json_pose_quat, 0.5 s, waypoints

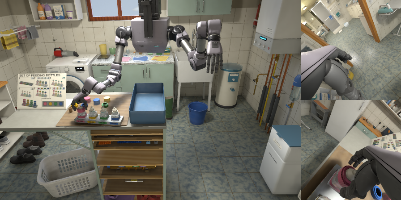R 519 -443 105, -1 0 -100, 13 -99 0, 66, tips 15 6 124, 24 86 125, 5 87 125, -11 41 61, -27 38 54. L 593 425 471, 0 0 -100, -100 0 0, 96, tips 15 12 123, 26 -105 124, 5 -106 125, -16 -106 122, -40 -102 103. Base. Camera 1714 310 851, -87 -17 -47, -18 98 -3
{"right": {"position": [0.519, -0.443, 0.105], "rotation": [0.001, -0.998, -0.067, 0.003], "gripper": 0.066, "thumb": [0.015, 0.006, 0.124], "index": [0.024, 0.086, 0.125], "middle": [0.005, 0.087, 0.125], "ring": [-0.011, 0.041, 0.061], "little": [-0.027, 0.038, 0.054]}, "left": {"position": [0.593, 0.425, 0.471], "rotation": [0.000, 0.707, -0.707, 0.000], "gripper": 0.096, "thumb": [0.015, 0.012, 0.123], "index": [0.026, -0.105, 0.124], "middle": [0.005, -0.106, 0.125], "ring": [-0.016, -0.106, 0.122], "little": [-0.040, -0.102, 0.103]}, "base": [0.000, 0.000, 0.000]}

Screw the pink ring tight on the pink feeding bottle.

{"right": {"position": [0.518, -0.444, 0.105], "rotation": [-0.001, -0.839, -0.545, 0.001], "index": [0.025, 0.087, 0.125], "middle": [0.005, 0.088, 0.125], "ring": [-0.011, 0.041, 0.066], "little": [-0.027, 0.037, 0.059]}, "left": {"position": [0.592, 0.424, 0.471]}, "base": [0.000, 0.001, 0.000]}
